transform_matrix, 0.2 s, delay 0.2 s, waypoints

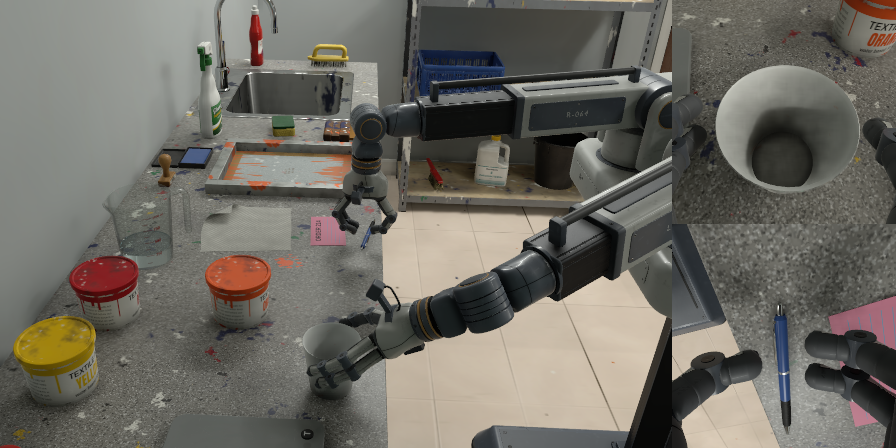R 619 -57 32, 0 0 -100, 98 -20 0, 26, tips 0 -22 129, 12 21 131, -12 21 131. L 660 380 80, 81 -22 -55, -26 -96 1, 110, tips 0 64 146, 12 -63 147, -12 -63 147. Camera 632 1150 724, 3 -87 -49, -100 -5 2
right matrix: 0.201 0.980 -0.005 0.619 0.980 -0.201 -0.003 -0.057 -0.003 -0.004 -1.000 0.032; gripper: 0.026; thumb: 0.000 -0.022 0.129; index: 0.012 0.021 0.131; middle: -0.012 0.021 0.131
left matrix: 0.528 -0.263 0.808 0.660 -0.139 -0.965 -0.223 0.380 0.838 0.006 -0.546 0.080; gripper: 0.110; thumb: 0.000 0.064 0.146; index: 0.012 -0.063 0.147; middle: -0.012 -0.063 0.147

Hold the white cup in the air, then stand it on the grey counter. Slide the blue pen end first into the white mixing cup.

right matrix: 0.200 0.980 -0.003 0.619 0.980 -0.200 -0.001 -0.057 -0.001 -0.003 -1.000 0.008; thumb: 0.000 -0.023 0.129
left matrix: 0.534 -0.259 0.805 0.660 -0.141 -0.966 -0.217 0.380 0.834 0.003 -0.552 0.050; gripper: 0.100; thumb: 0.000 0.061 0.146; index: 0.012 -0.057 0.147; middle: -0.012 -0.057 0.147
